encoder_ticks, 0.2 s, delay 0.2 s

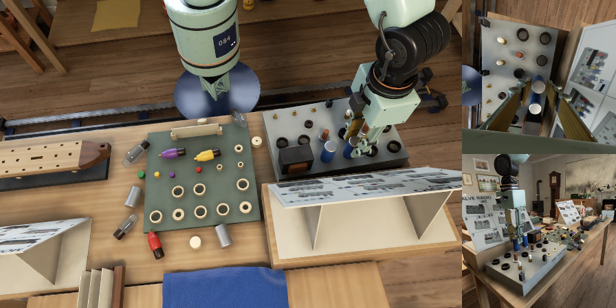R joints 11 40 93 -1 47 -67, 845 -153 139, 0 -1 -100, 84 -55 0, 44. Torso joints 11. Base. Camera 963 -644 880, -39 27 -88, 68 73 -8
2167,2508,3102,2042,2584,1287,44,11,0,0,2048

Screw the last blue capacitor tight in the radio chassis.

2167,2507,3103,2042,2581,865,44,11,0,0,2048
